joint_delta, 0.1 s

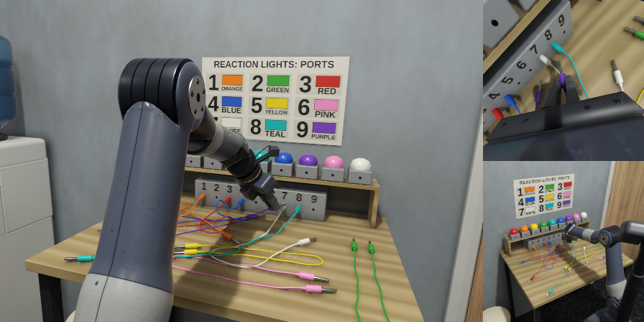R joints -2 29 76 -34 45 55, 648 -72 889, 54 -38 -75, -58 -81 0, 13. Torso joints 285. Base. Camera -175 -219 1175, 94 28 -20, 29 -96 3

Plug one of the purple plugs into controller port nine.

R579480526661401217487 B500500500
